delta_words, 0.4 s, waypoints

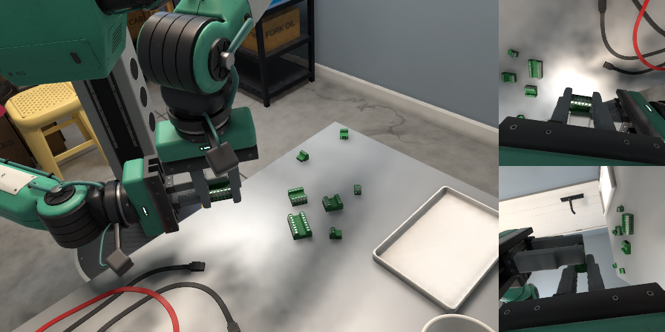R -85 361 397, 98 -1 18, 0 100 1, 14. L -81 357 367, -1 100 7, -99 0 -14, 30. Camera 473, -8 64 76, 99 12 0

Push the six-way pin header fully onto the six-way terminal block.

R left 1 up 1 near 6 tipaway 0 close 14 L near 10 tipnear 1 close 30
